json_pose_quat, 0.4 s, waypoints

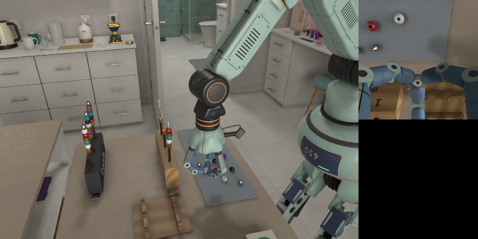R 480 -38 68, 1 0 -100, 73 68 0, 10, tips 0 -14 132, 11 6 131, -11 6 131. Base. Camera 816 456 562, -41 -78 -48, -88 48 -3
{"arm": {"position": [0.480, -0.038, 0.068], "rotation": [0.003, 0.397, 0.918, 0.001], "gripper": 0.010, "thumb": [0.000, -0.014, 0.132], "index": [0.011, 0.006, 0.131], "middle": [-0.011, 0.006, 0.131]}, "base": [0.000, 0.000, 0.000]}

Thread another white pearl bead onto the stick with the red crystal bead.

{"arm": {"position": [0.510, -0.084, 0.172], "rotation": [0.002, 0.397, 0.918, 0.000], "gripper": 0.000, "thumb": [0.000, -0.010, 0.130], "index": [0.005, 0.003, 0.128], "middle": [-0.005, 0.003, 0.128]}}
